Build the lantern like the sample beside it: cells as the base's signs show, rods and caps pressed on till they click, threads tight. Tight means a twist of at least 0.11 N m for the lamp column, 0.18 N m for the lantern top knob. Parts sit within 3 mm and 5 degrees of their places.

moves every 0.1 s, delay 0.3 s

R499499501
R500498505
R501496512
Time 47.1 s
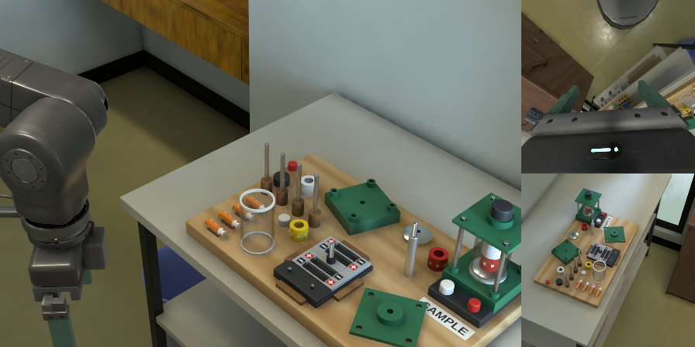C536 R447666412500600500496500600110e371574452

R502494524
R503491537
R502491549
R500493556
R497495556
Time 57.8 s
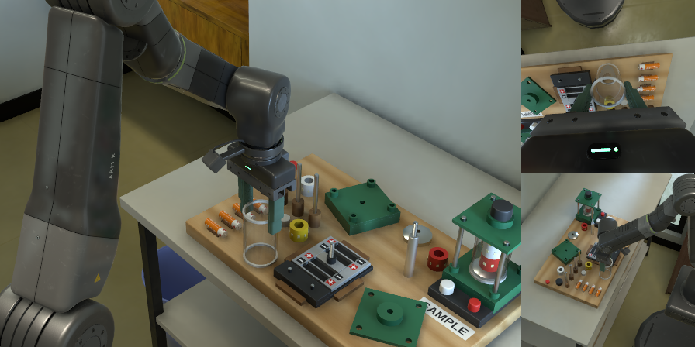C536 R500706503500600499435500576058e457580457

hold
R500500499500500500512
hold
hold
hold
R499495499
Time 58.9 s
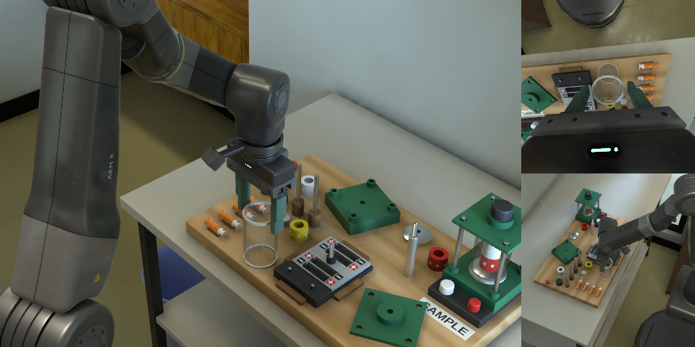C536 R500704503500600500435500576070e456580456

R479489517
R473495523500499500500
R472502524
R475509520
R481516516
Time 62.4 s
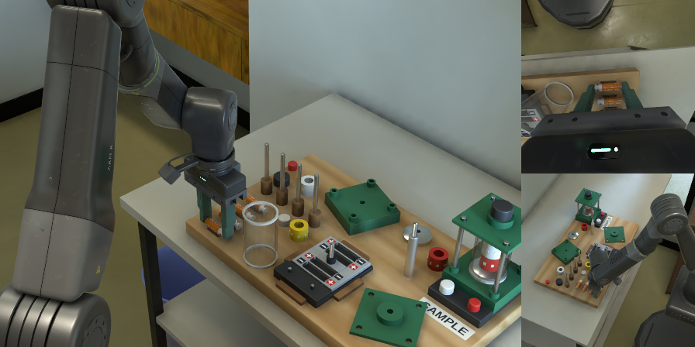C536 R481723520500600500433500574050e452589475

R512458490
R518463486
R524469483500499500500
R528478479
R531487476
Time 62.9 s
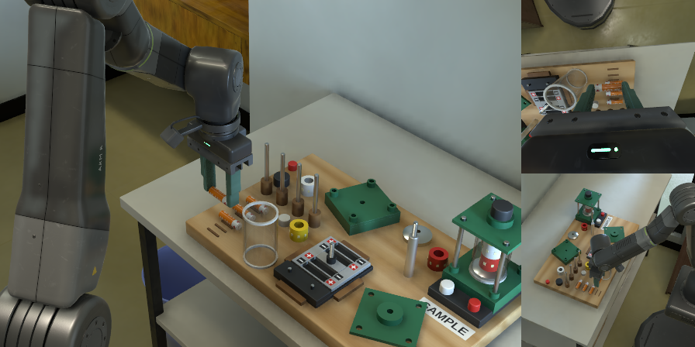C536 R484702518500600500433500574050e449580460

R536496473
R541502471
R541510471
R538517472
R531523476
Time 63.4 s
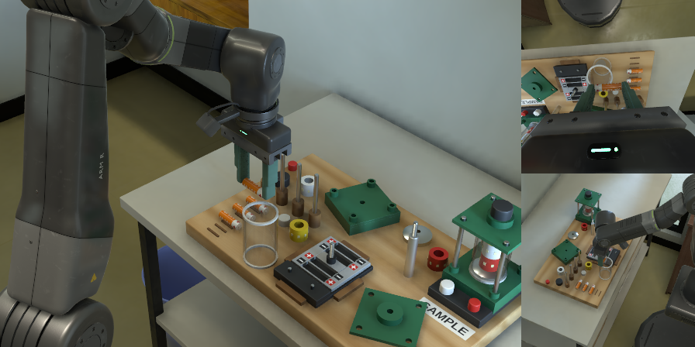C536 R500692506500600500433500574050e453577450

R524528482
R517534487
R512537491
R506531495
R502521497
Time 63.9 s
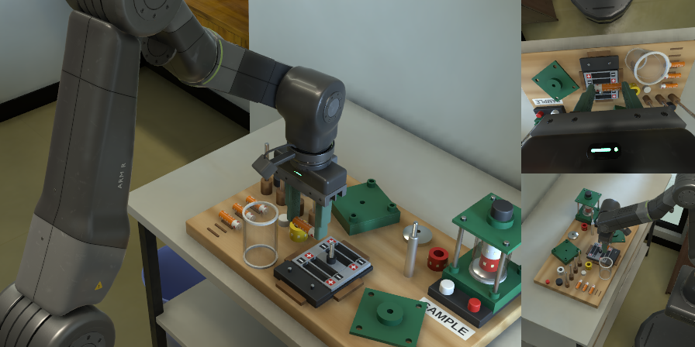C536 R519703493500600500433500574050e465581452

R500510499
R499503499
hold
hold
hold
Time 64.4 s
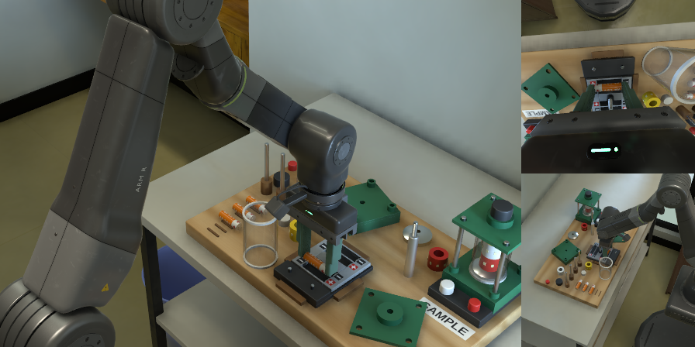C536 R523717490500600500433500574050e473586459

hold
R499501501
R498503501500501500500
R499505501
R499507500
R499507499
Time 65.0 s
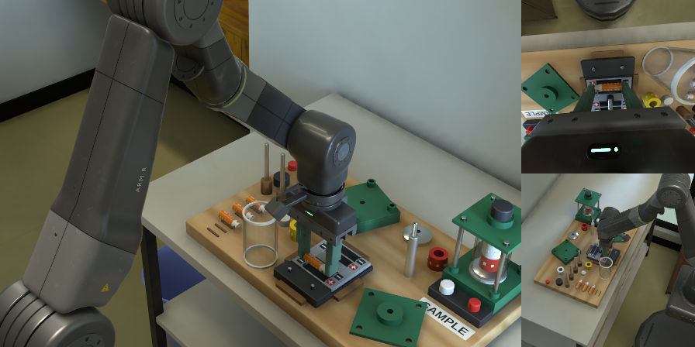C536 R523717490500600500433500574050e473586459

R499507499
hold
hold
hold
R500501499501500500510
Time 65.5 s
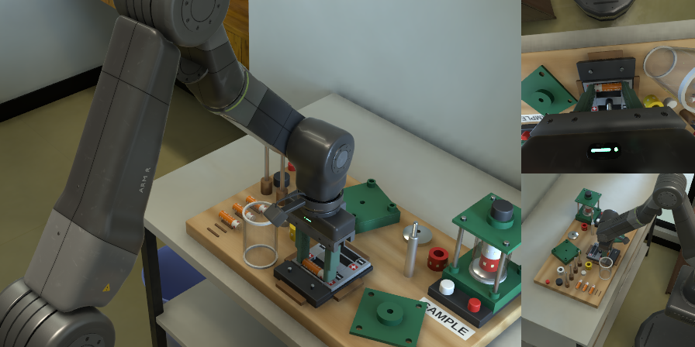C536 R522721491500600500433500574050e475588462

hold
hold
R499500499
hold
hold
R499495499500500500504
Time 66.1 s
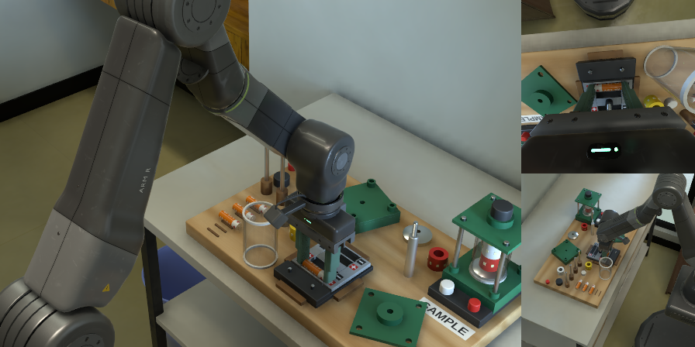C536 R523721491500600500433500574055e475588462

R500487499500499500500
R499477500500492500500
R498468501500482500500
R496463503500472500500
R494461504500465500500
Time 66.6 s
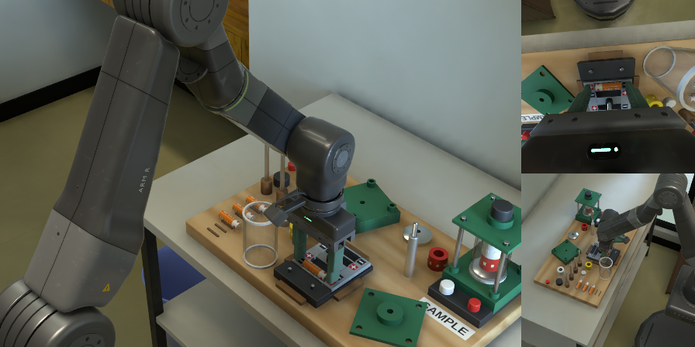C536 R523719490500600500433500574064e474587460

R491462507500461500500
R488465511500459500500
R484472515500458500500
R480479518500458500500
R477485521500457500500
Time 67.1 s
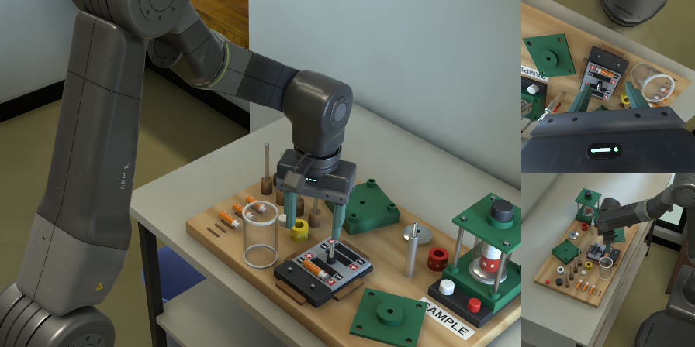C536 R520700493500600500404500529064e464580451

R476491522500456500500
R476497523500456500500
R476502523500456500500
R476507523500456500500
R476510523500456500500
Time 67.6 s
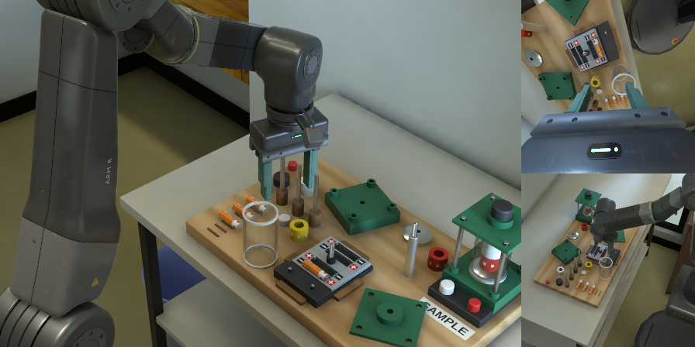C536 R509689503500600500414500450064e456577449

R476513522501456501500
R477516521501456501500
R479521519500457500500
R482527517500459500500
R485532513501462500500
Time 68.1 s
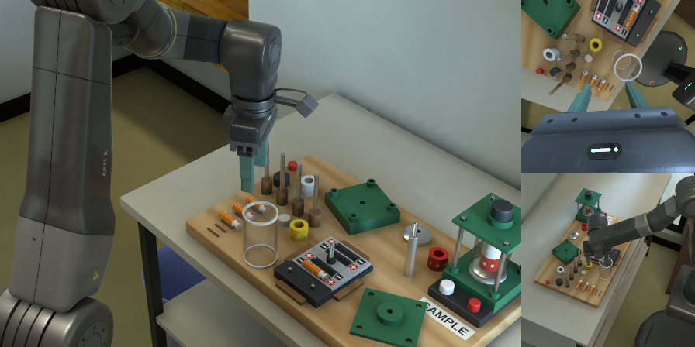C536 R496693517500600500480500402064e453579457

R490534509501465500500
R494531505500472500500
R498523501500482500500
R499513499501490500500
R499505499
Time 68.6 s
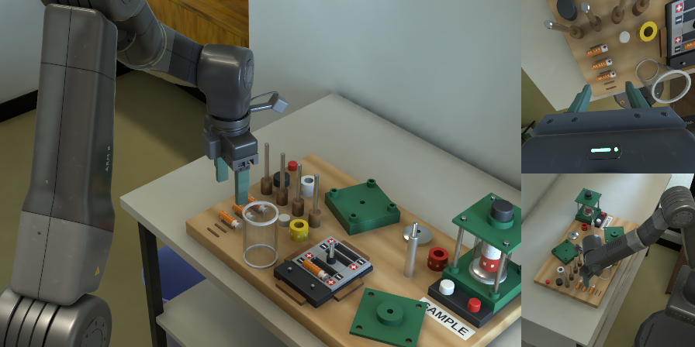C536 R487709525500600500552500415064e452585469

R500500499
hold
hold
hold
R500507498500501500500
R500514497500502500500
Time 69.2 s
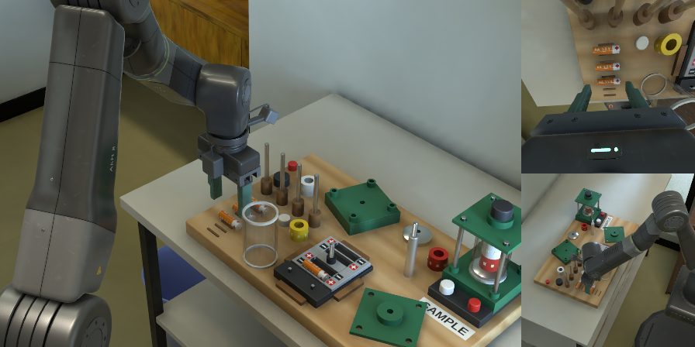C536 R487716526500600500567500426064e453588474

R500517498
R499515499
R499508499
R500502498
hold
R500499499500500500482
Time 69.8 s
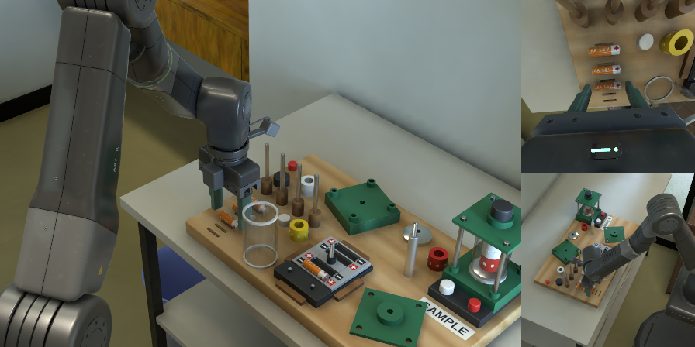C536 R487723526500600500566500425064e455591478

hold
hold
hold
hold
hold
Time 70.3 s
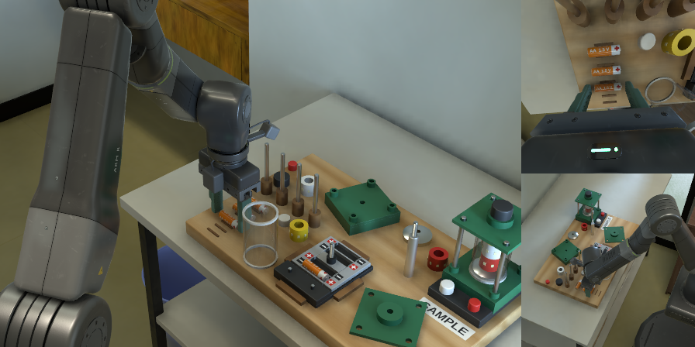C536 R487724526500600500566500425053e455592479

R500499499500500500493
R500499499500500500504
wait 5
R500491498500501500500
R500482498500503500500
R500475498501511500500
R500471498500520500500
R502466497500530500500
R505464495500538500500
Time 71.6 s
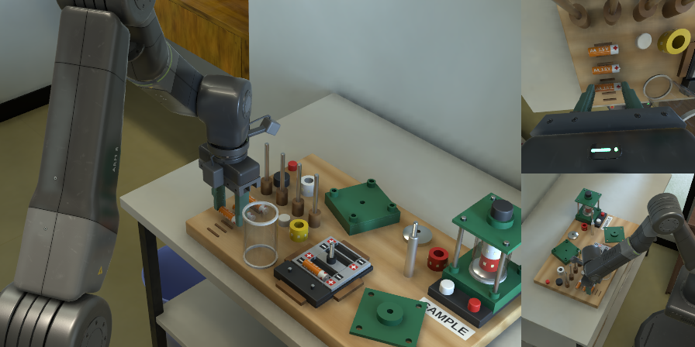C536 R487720526500600500564499423050e454590476

R509466492500542500500
R513471489500544500500
R517480485500545500500
R521488481500545500500
R523495480500546500500
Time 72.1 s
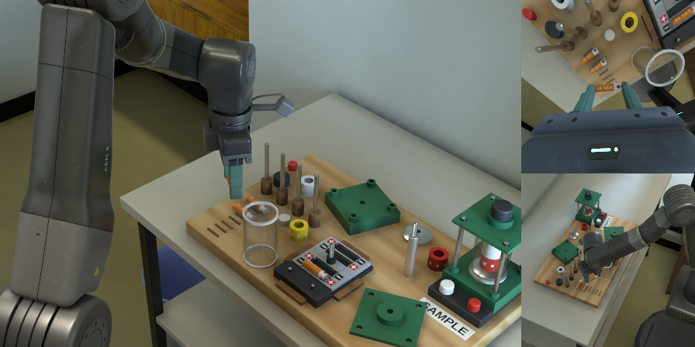C536 R489703524500600500510500401050e452583465

R524498480500547500500
R524499480500546500500
R523499479500546500500
R523499479499546500500
R524499479499546500500
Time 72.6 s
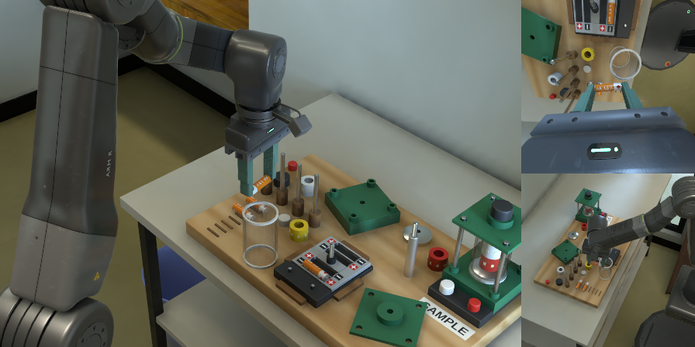C536 R501697514500600500430500428050e455580458

R525499479500546500500
R526500478500545499500
R526503478500543499500
R525507478500541500500
R519516483500536500500
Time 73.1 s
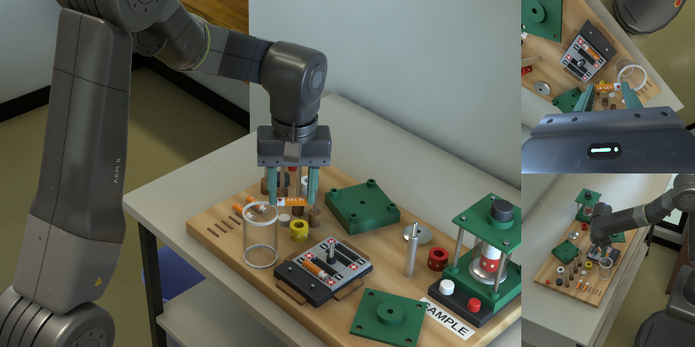C536 R514696503499600500400499508050e461580454

R512525489500529500500
R505530495499517500500
R501532498500507500500
R500528499
R499521499500500499500
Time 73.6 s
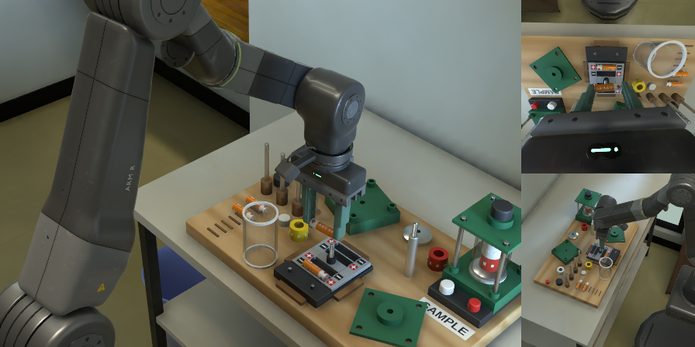C536 R525704494500600500430499571050e469583454

R499511499
hold
hold
hold
R499501500
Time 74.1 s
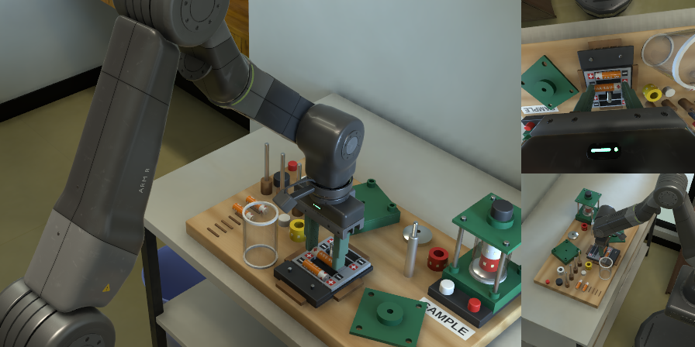C536 R526717493500600500434500575050e475588461

R499504500
R499506500
R499506499
R499507499
R499507499
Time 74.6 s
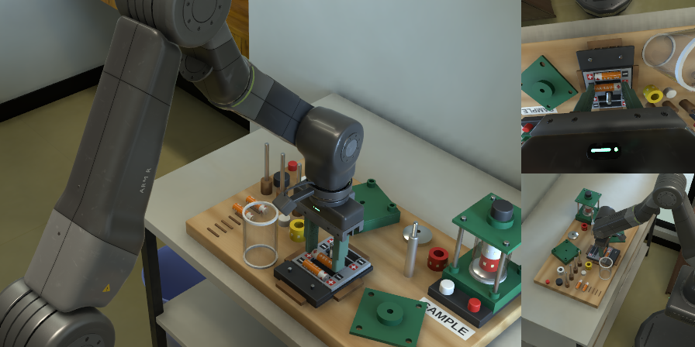C536 R526718493500600500434500575050e475588461

R500505499
hold
hold
R499499499
hold
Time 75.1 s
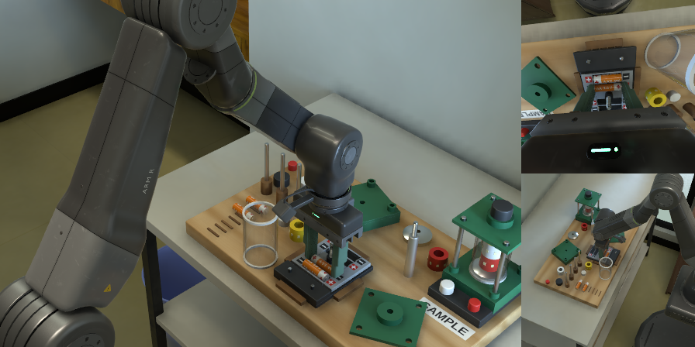C536 R526721493500600500434500575050e477590463

hold
hold
R500499499500500500510
hold
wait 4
R499496500500500500504
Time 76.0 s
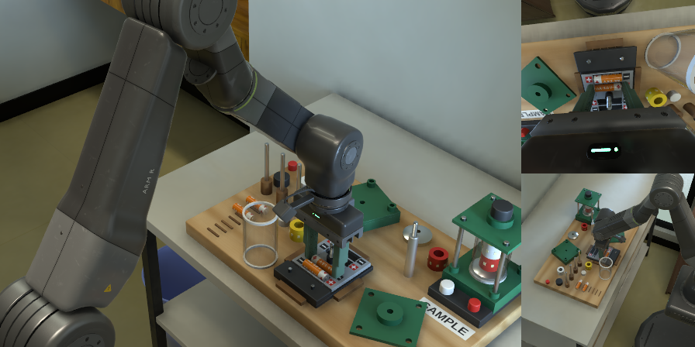C536 R526721493500600500434500575059e477590463

R499489500
R499481500
R498474500
R494473505
R485482516
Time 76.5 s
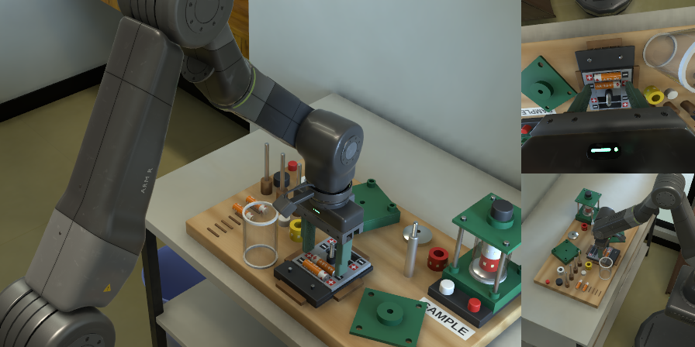C536 R526718493500600500434500575064e476589462

R475493527500499500500
R466500537
R461504543500499500500
R459505546
R459506544501499500500
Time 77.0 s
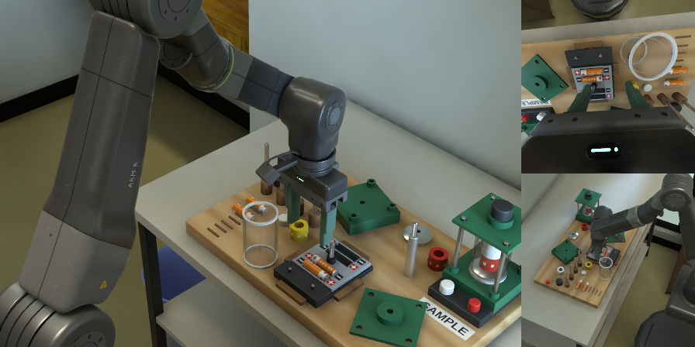C536 R518709502500600500434500575064e468585460

R462506541
R468508534501499501500
R479511522
R490511511
R496506503
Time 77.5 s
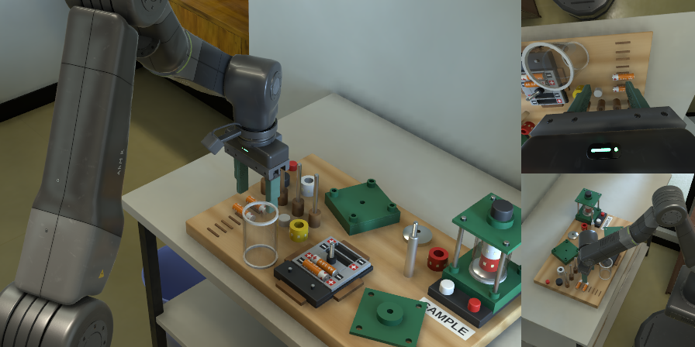C536 R497712526501600500433501574064e459588472

hold
hold
hold
R501507498
R501515498
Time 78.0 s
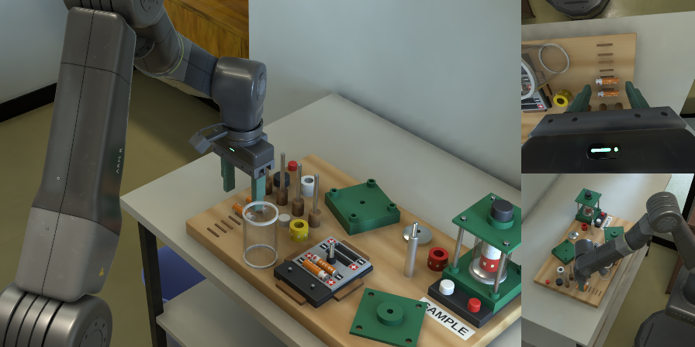C536 R492716531500600500432500574064e457591477

R501517498
R500514498
R500508499
R500502499
hold
R500499499500500500482
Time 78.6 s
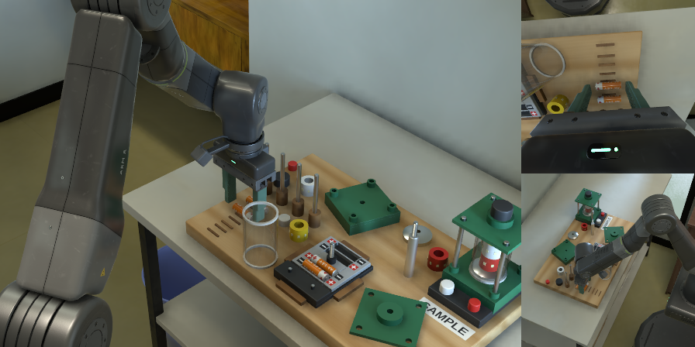C536 R493723531500600500432500574064e458594481

hold
hold
hold
hold
hold
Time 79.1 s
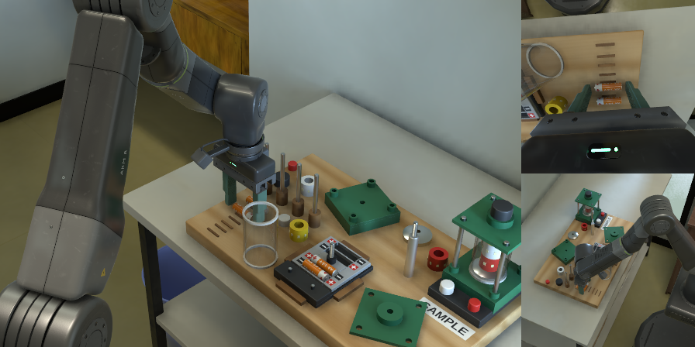C536 R493724531500600500432500574064e458595481

hold
R499499499500500500493
R499499499500500500504
hold
R500500498
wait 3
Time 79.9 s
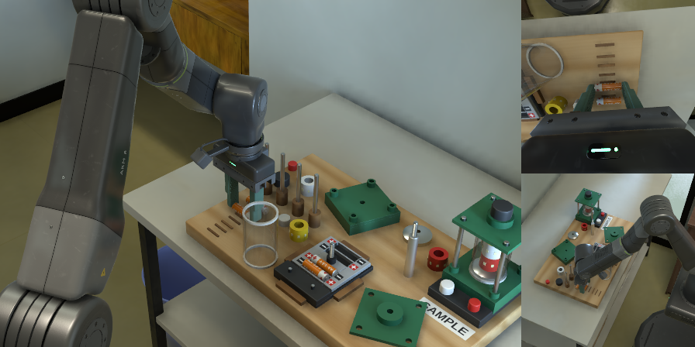C536 R493724531500600500432500574050e458595481

R500491498
R501482497
R509476492
R520476484
R533478473500501500500
R542481465
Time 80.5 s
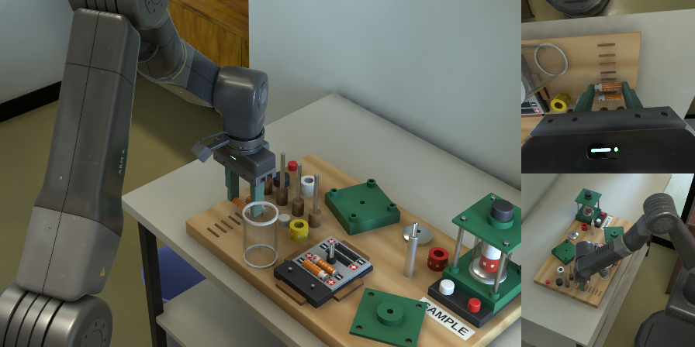C536 R493719530500600500432500574050e458593479

R546482462500501500500
R547483462
R546483463500501499500
R542485465
R533493472
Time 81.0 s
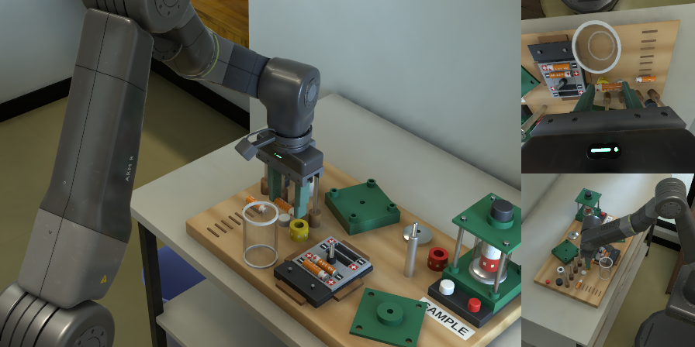C536 R514708514499600500433499575050e465587467

R524503481
R512517490
R504527496
R500528499
R499522500
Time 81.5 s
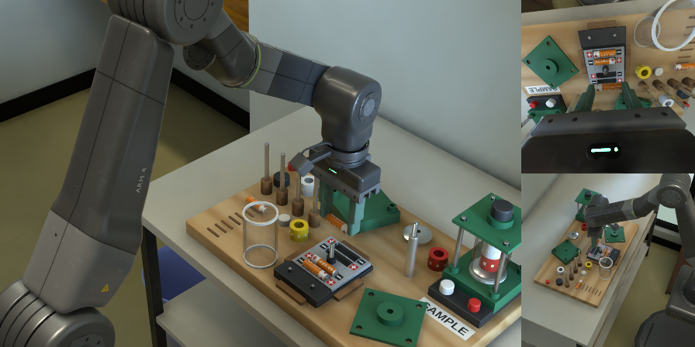C536 R533705499500600501434499575050e473586459

R499512499
R499503499
hold
hold
R499502500
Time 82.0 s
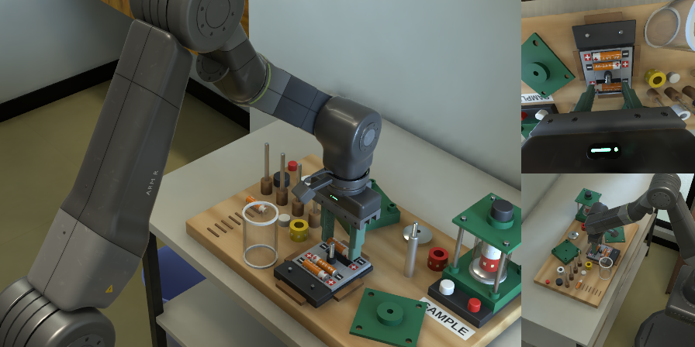C536 R533717499500600500434500575050e479591464

R498505500500499500500
R498506500
R499506500
R500507500
R500507499
R499504499
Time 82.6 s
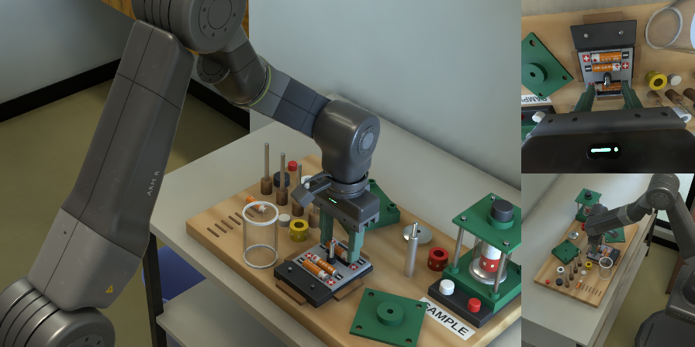C536 R532719499500600500433500574050e479592465

hold
hold
R500499499
hold
hold
hold
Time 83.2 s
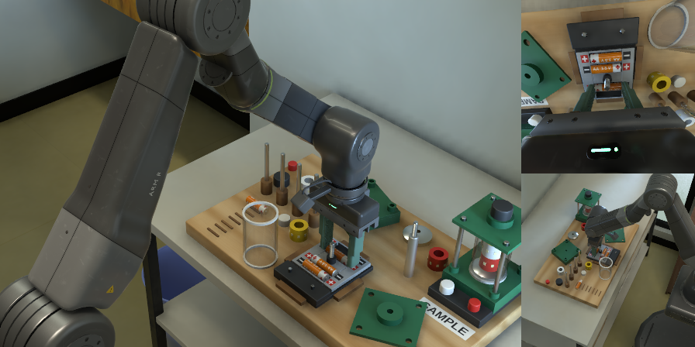C536 R533721499500600501433500574050e480593466

R499500500500500500510
hold
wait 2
R499499499500500500504
R499494499500499500500
R499487499500498500500
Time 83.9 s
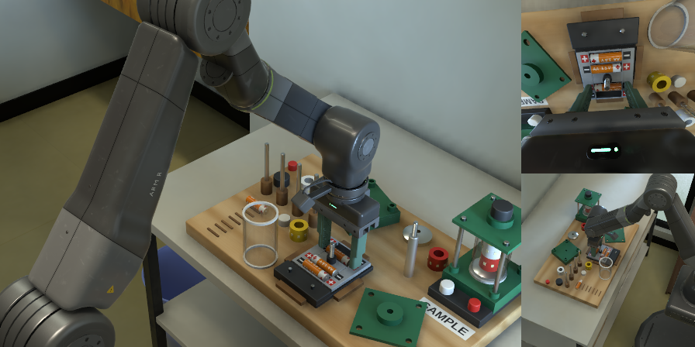C536 R533721499500600500433500574060e481593466

R497478501500491500500
R495470504500481500500
R490467509500471500500
R486468514500464500500
R483472518500460500500
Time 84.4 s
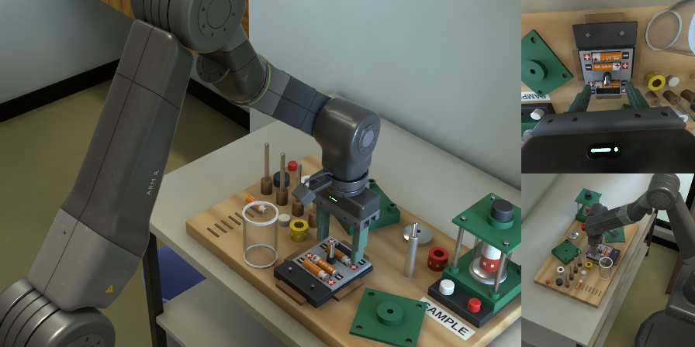C536 R532716500500600500429500570064e478591464

R481476520500459500500
R480480520500458500500
R479483520500457500500
R479485521500457500500
R479486521501456500500
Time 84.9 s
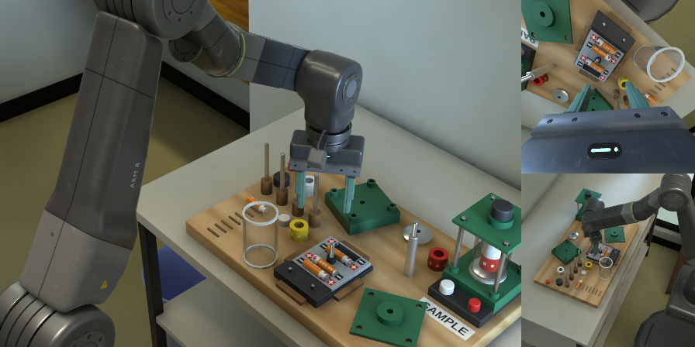C536 R525700508500600500401500510064e468585460

R478489521500456500500
R478492521500456500500
R478496522500456501500
R478501522500457501500
R479510521500457500500
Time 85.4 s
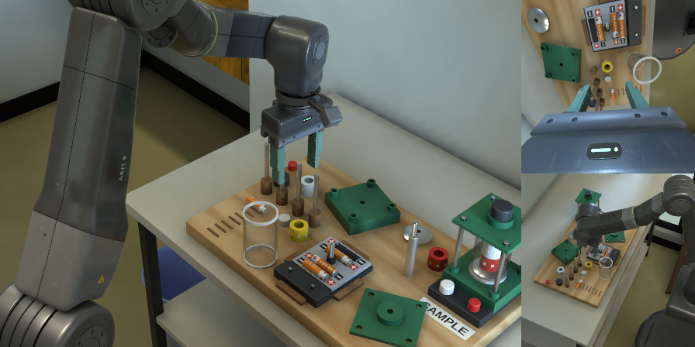C536 R513692520501600500425500434064e461583462

R481517519501457500500
R485525515501458500500
R489531510500459500500
R492534506500463501500
R496533503501467501500
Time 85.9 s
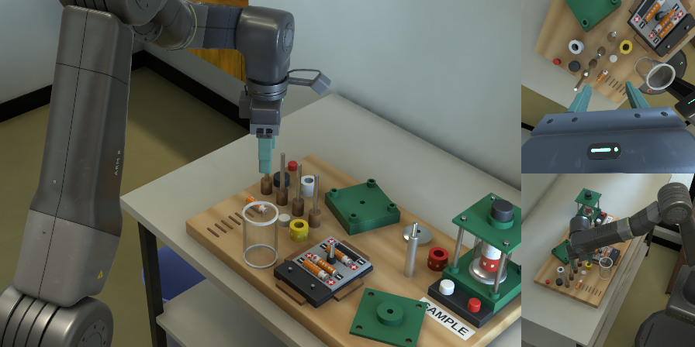C536 R502696532500600500498500400064e458586469

R498528501501475500500
R498520500501484500500
R499510499500492500500
R500503499500497500500
hold
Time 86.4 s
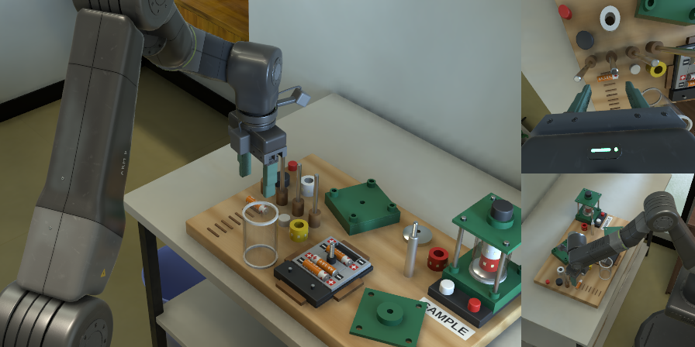C536 R498713536500600500559500419064e459593479

hold
R501506499
R502514499
R502517499
R501514499
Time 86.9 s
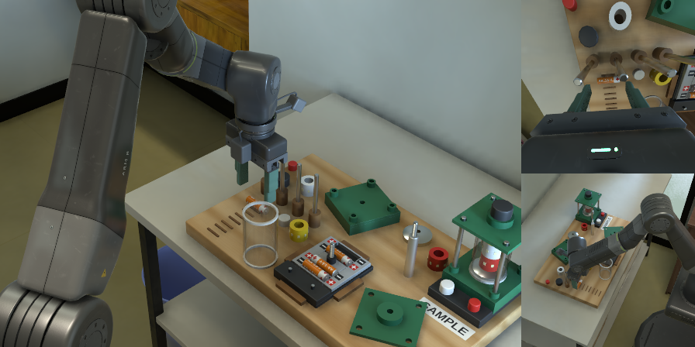C536 R498716536500600500565500424064e460594480

R500508498
hold
hold
R499499499500500500482
hold
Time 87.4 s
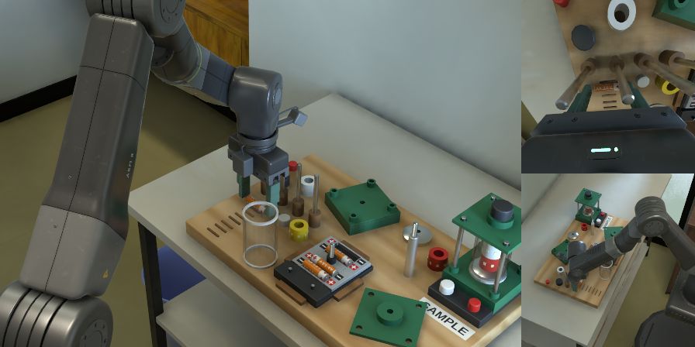C536 R499724536500600500565500424064e462598484

R500499499
hold
hold
R500499499501500500493
hold
hold
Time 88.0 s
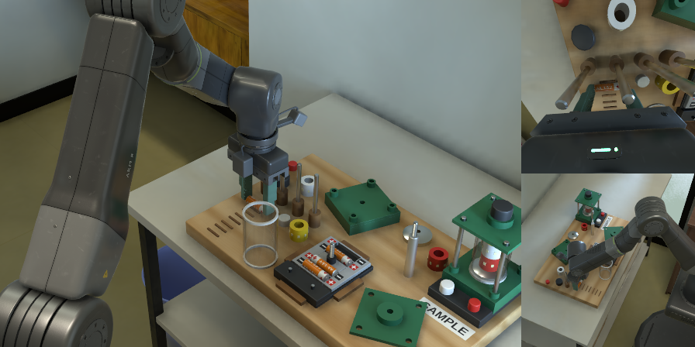C536 R499724536500600499565500424050e462598484

R500492499500502500500
R500483498500507500500
R500474495500516500500
R501468492500525500500
R504466486500533500500
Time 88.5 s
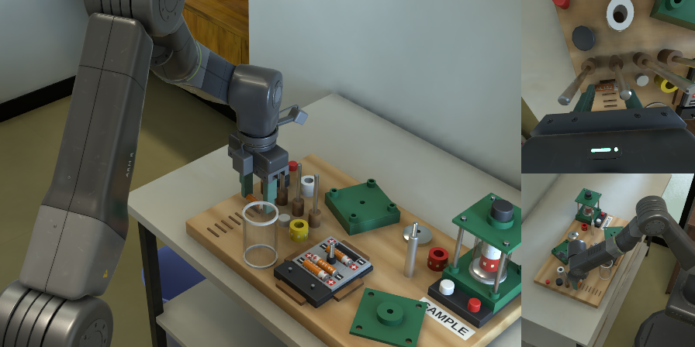C536 R499721536500600500563500423050e461597484

R506468481499538500500
R508473477499541500500
R510477475500542500500
R512482473500542500500
R514486473500543500500
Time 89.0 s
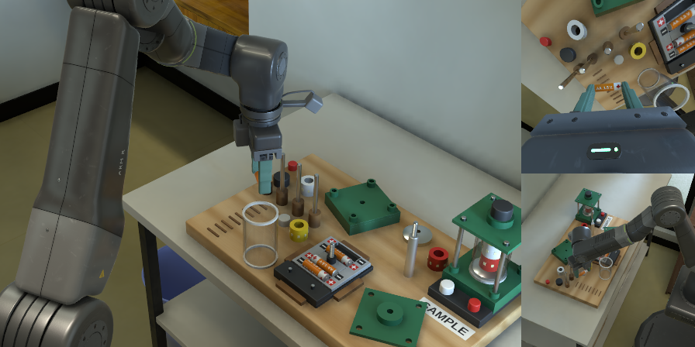C536 R501705530500600500511500401050e459589473

R517489474500544500500
R519492475499544500500
R522494477499544500500
R524497479500543500500
R526500482500543500500
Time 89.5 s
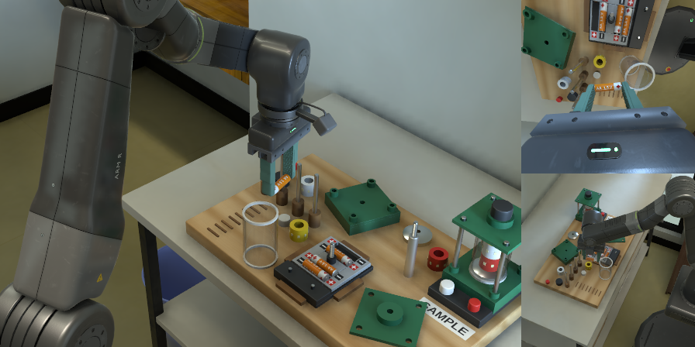C536 R509697516500600500435500424050e459583461

R527503484500543500500
R528507486499543499500
R528512488499542499500
R526519491500541500500
R523524494501539500500
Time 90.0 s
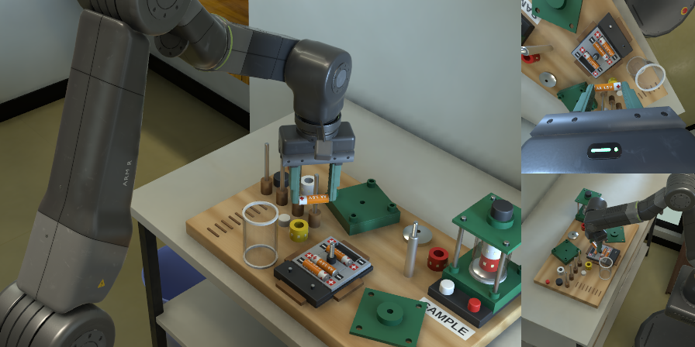C536 R523697506499600500400499496050e465583457

R517528496500535499500
R510530497500530499500
R504525499500520500500
R501517499500512500500
R500508499
